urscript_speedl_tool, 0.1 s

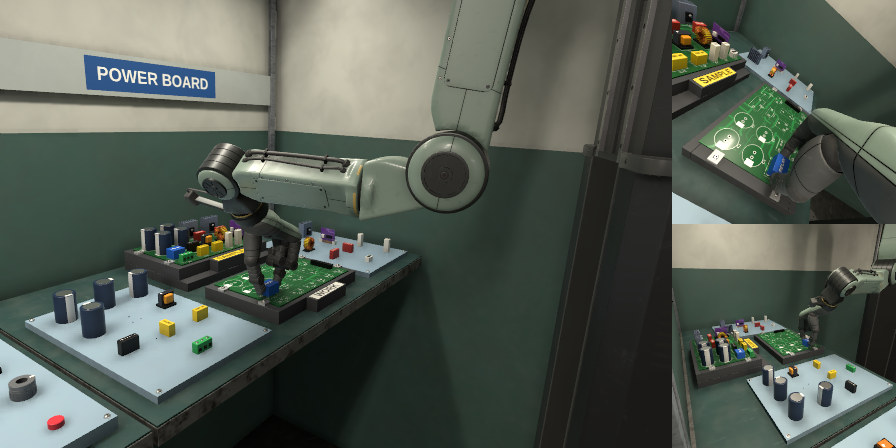R -117 324 809, 0 100 1, 56 -1 83, 14, tips 21 34 148, 21 79 150, 8 54 76, -14 52 67. Camera 370, 1 24 97, 100 -4 0

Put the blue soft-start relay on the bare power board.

speedl(in_tool([0.000, 0.000, 0.019, 0.00, 0.00, 0.00]), a=5)
rq_move(255)
set_thumb([0.000, 0.000, 0.000])
set_index([0.000, 0.000, 0.000])
set_middle([0.000, 0.000, 0.000])
set_ring([0.000, 0.000, 0.000])
